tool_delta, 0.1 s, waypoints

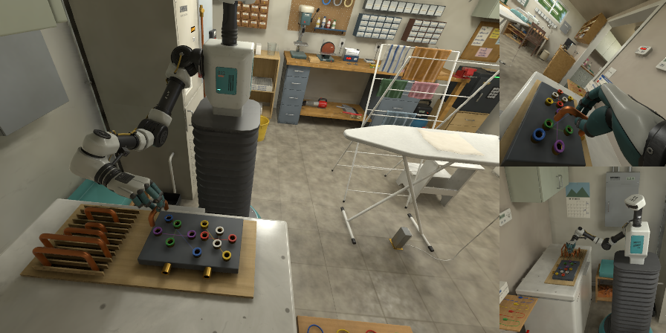R -237 537 474, 48 86 -17, 82 -51 -25, 10, tips 15 35 124, 24 60 125, 6 59 125, -10 43 56, -22 42 51. Base. Camera 695, 5 61 79, 100 -8 0

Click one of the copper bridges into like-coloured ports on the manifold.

R498520514500506489490t502521492i498490496m499488494r500499500l501499501 B500500500
